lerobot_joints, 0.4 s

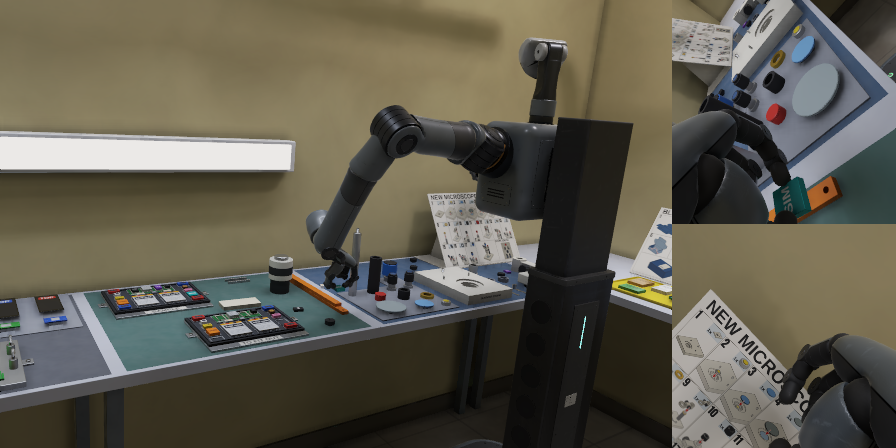R joints 18 43 12 113 49 -95 3, 561 -386 325, 0 0 -100, 98 22 0, 16, tips 17 24 108, 26 69 109, 6 44 75, -13 40 67. L joints -55 98 -6 102 -14 38 28, 304 438 81, 24 3 -97, -17 98 -1, 10, tips 17 -27 108, 25 -63 109, 6 -45 64, -13 -42 57. Torso joints 699. Base. Camera -945 1305 588, 81 -55 -21, -54 -84 8
{"right_j1.pos": 17.9, "right_j2.pos": 43.0, "right_j3.pos": 11.7, "right_j4.pos": 113.4, "right_j5.pos": 49.4, "right_j6.pos": -94.6, "right_j7.pos": 2.8, "right_grip.pos": 17, "right_thumb_x.pos": 17.4, "right_thumb_y.pos": 23.8, "right_thumb_z.pos": 108.0, "right_index_x.pos": 25.9, "right_index_y.pos": 68.7, "right_index_z.pos": 109.2, "right_middle_x.pos": 5.6, "right_middle_y.pos": 43.8, "right_middle_z.pos": 75.3, "right_ring_x.pos": -13.1, "right_ring_y.pos": 40.2, "right_ring_z.pos": 67.2, "left_j1.pos": -54.7, "left_j2.pos": 97.6, "left_j3.pos": -5.6, "left_j4.pos": 101.7, "left_j5.pos": -13.7, "left_j6.pos": 38.0, "left_j7.pos": 27.7, "left_grip.pos": 11, "left_thumb_x.pos": 16.8, "left_thumb_y.pos": -27.1, "left_thumb_z.pos": 107.8, "left_index_x.pos": 25.4, "left_index_y.pos": -63.1, "left_index_z.pos": 109.4, "left_middle_x.pos": 5.6, "left_middle_y.pos": -44.6, "left_middle_z.pos": 64.1, "left_ring_x.pos": -13.5, "left_ring_y.pos": -42.3, "left_ring_z.pos": 57.2, "t1.pos": 699.1, "forward.pos": 0.0, "left.pos": 0.0, "turn_left.pos": 0.0}

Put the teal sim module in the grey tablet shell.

{"right_j1.pos": 17.9, "right_j2.pos": 43.0, "right_j3.pos": 11.6, "right_j4.pos": 113.4, "right_j5.pos": 49.4, "right_j6.pos": -94.6, "right_j7.pos": 2.8, "right_grip.pos": 17, "right_thumb_x.pos": 17.3, "right_thumb_y.pos": 24.0, "right_thumb_z.pos": 107.6, "right_index_x.pos": 25.9, "right_index_y.pos": 68.8, "right_index_z.pos": 109.2, "right_middle_x.pos": 5.6, "right_middle_y.pos": 43.8, "right_middle_z.pos": 75.4, "right_ring_x.pos": -13.1, "right_ring_y.pos": 40.2, "right_ring_z.pos": 67.3, "left_j1.pos": -37.3, "left_j2.pos": 94.4, "left_j3.pos": -21.1, "left_j4.pos": 82.6, "left_j5.pos": -15.1, "left_j6.pos": 51.0, "left_j7.pos": 26.9, "left_grip.pos": 0, "left_thumb_x.pos": 17.4, "left_thumb_y.pos": -33.8, "left_thumb_z.pos": 104.8, "left_index_x.pos": 24.4, "left_index_y.pos": -55.1, "left_index_z.pos": 105.7, "left_middle_x.pos": 5.6, "left_middle_y.pos": -44.6, "left_middle_z.pos": 64.0, "left_ring_x.pos": -13.4, "left_ring_y.pos": -42.3, "left_ring_z.pos": 57.1, "t1.pos": 699.0, "forward.pos": -0.1, "left.pos": 0.0, "turn_left.pos": 0.0}
